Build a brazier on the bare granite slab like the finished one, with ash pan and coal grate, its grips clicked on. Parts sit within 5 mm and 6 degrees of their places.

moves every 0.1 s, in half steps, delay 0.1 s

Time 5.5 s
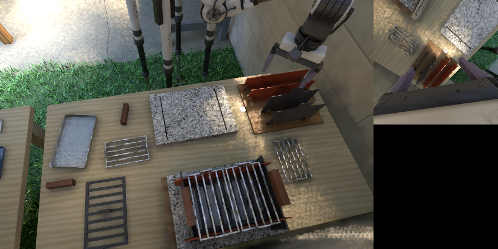C565 R581637356493599491412498548110e618612439

hold
R500494500
R500480500e500482500
R500464500e500464500
R500452500e500454500
R500450500e498452500
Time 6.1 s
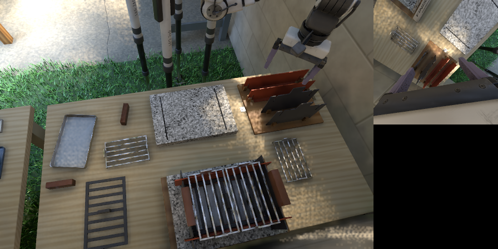C565 R581631356493599491412498548110e617608439

R500454500e498456500
R500460500e500462500
R500470500e502466500
Re504478502
hold
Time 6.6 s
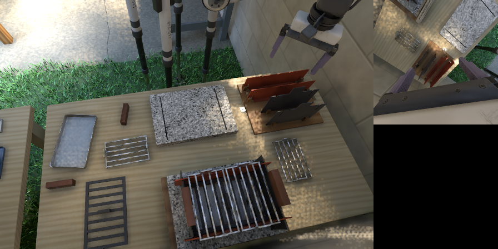C565 R581620356493599491412498548110e617596439

hold
hold
hold
R476496499494496502460
R448492496486492506460
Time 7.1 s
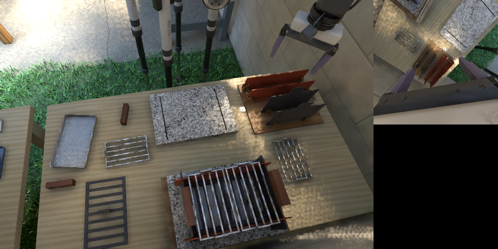C565 R581621356493599491412498547110e618596439

R422486495478490509460
R406484495472486511500
R398484494470484511500e498496506
R394482494468484511500e503512484
R392480494468486511500e501508476
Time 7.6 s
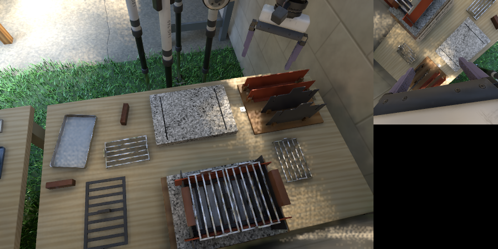C565 R558617355489594467407501536110e617594441

R392480494468486511500e491488476
R392482496468484511460e487488462
R392480496468484511460e482492439
R394480496468484509460e473496415
R396482496468484509473e460496397
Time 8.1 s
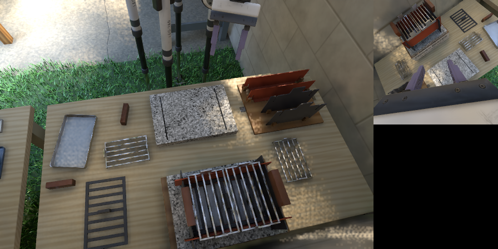C565 R529612354488578439402502521049e614593430

R400482496468486507500e448496388
R410482497472486507500e436494390
R430486498478490505500e439494414
R452490498484492503500e454484450
R476494501
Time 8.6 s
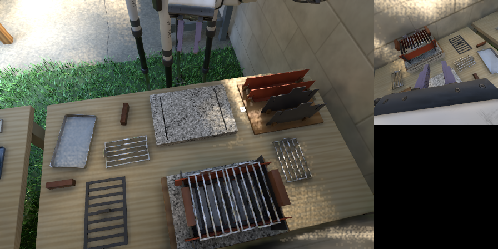C565 R506608353493559420400500509030e600591403

hold
hold
hold
R482516495e481510473
R460532491502500500500e460516447
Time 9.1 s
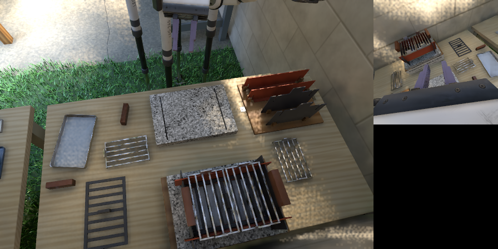C565 R504608353494558418400500507030e597589401

R441548484504498498500e442502440
R429556479506498498500e426508431
R421562479506500500500e417522425
R417566479508500500500e414520433
R417566479506498500500
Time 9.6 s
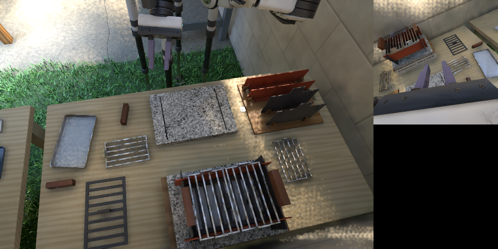C565 R486622348495561421400500507030e580593384

R417566481506498500500
R417566481506500500500
R417566479506500500500
R417566477506500500500
R417566479508500500500
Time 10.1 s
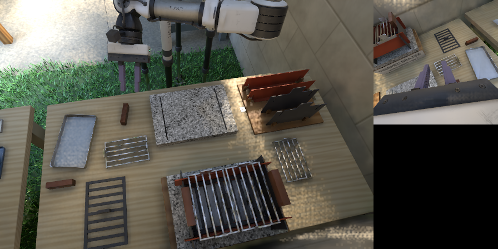C565 R463640342496566425400500505030e556596371

R417564479508500500500
R417564479506500500500
R419566479506498500500
R419566477506498500500
R417564477506500500500
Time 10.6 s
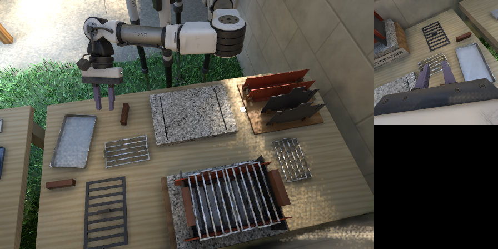C565 R441658336498571429400500503030e533606365

R417564479506500500500
R423562479506500500500
R431556482506500500500
R447542484
R462528489504500502500
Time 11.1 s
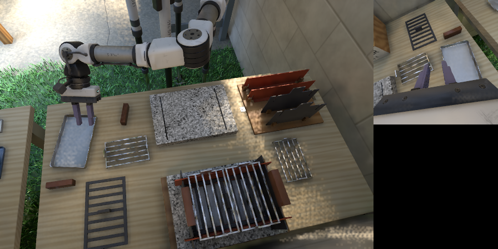C565 R420674331499574433400501503030e511618366

R480514493
R494504498
hold
hold
R500520496
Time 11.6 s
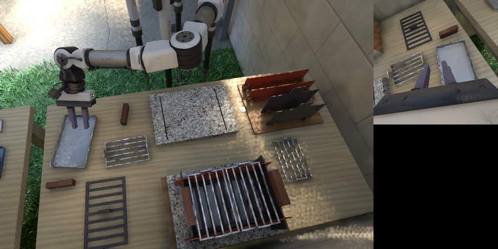C565 R417677330498575434400500503030e507621367

R498544492
R496564490
R496570488
R498570490
R498560492
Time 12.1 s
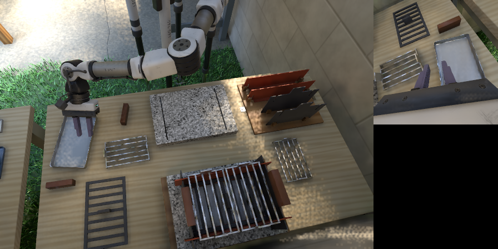C565 R416691328499575434400500503030e505627367

R498548494500502500500
R498538494
R500534494
R500530496
R500518498
